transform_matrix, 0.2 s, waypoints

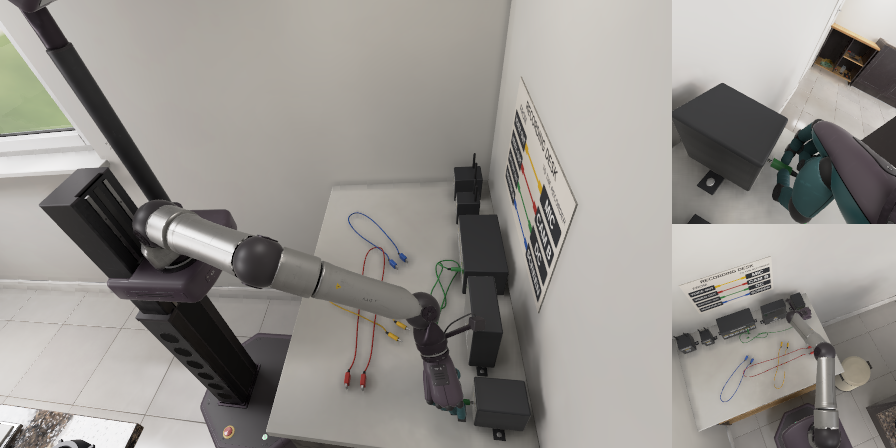R 761 -222 33, 28 1 -96, 8 -100 1, 0, tips 17 35 106, 19 55 109, 7 45 63, -10 43 55, -22 42 50. Base. Camera 693 -554 911, -24 70 -68, 97 16 -18
matrix: 0.956 0.078 0.283 0.761 0.078 -0.997 0.013 -0.222 0.284 0.010 -0.959 0.033; gripper: 0.000; thumb: 0.017 0.035 0.106; index: 0.019 0.055 0.109; middle: 0.007 0.045 0.063; ring: -0.010 0.043 0.055; little: -0.022 0.042 0.050
base: 0.000 0.000 0.000

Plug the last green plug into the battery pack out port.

matrix: 0.955 0.084 0.285 0.767 0.084 -0.996 0.014 -0.217 0.285 0.010 -0.958 0.034; thumb: 0.021 0.058 0.091; index: 0.025 0.031 0.089; middle: 0.007 0.045 0.062; little: -0.021 0.041 0.051
